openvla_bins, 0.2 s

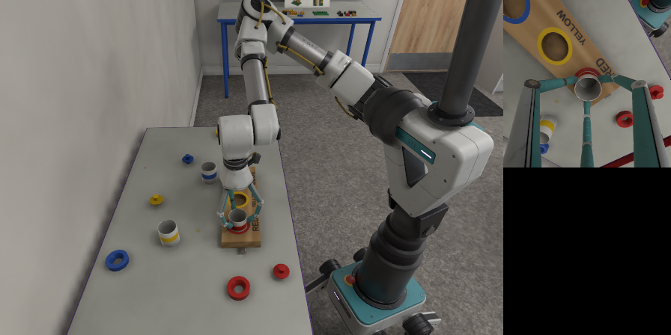R -40 145 892, -1 76 65, 35 61 -71, 46, tips 0 -28 199, 26 15 199, -26 15 199. Base. Camera 745, 0 -76 -65

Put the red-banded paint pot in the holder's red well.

128 127 128 128 128 128 74 128 116 130 145 137 132 112 137 132 128 128 128
